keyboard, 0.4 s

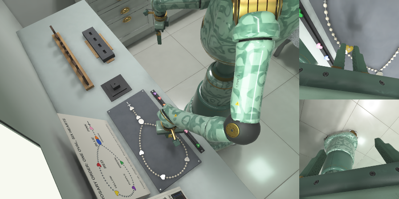R -17 934 973, 0 100 0, 21 0 98, 110. L 4 967 371, 0 100 1, -100 0 -4, 16. Base. Camera 1895, -8 86 50, 100 9 0

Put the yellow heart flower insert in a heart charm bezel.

L> a19 s86 q36 x16
